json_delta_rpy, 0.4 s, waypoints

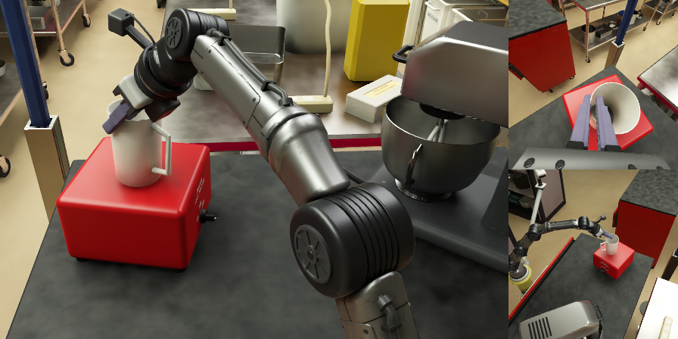R 604 280 245, 53 48 -70, 67 -74 0, 9. Camera -65 215 604, 81 -18 -56, -20 -98 2

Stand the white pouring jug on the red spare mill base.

{"arm": {"position": {"x": 0.0, "y": 0.1, "z": -2.0}, "rotation": {"roll": -0.2, "pitch": 0.5, "yaw": 0.0}, "grip": 0.39}}
